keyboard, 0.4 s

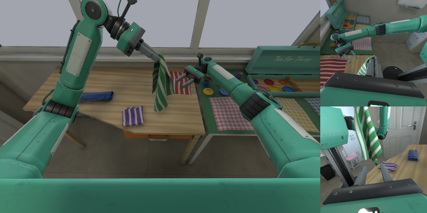R 109 462 516, -79 10 -61, -61 0 79, 41. L -15 248 411, 80 57 -17, -20 0 -98, 2. Base. Head 0 52. Camera 1395, 0 79 61, 100 0 0

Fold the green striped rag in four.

R> d1 r3 s14 e5 x3 L> x1
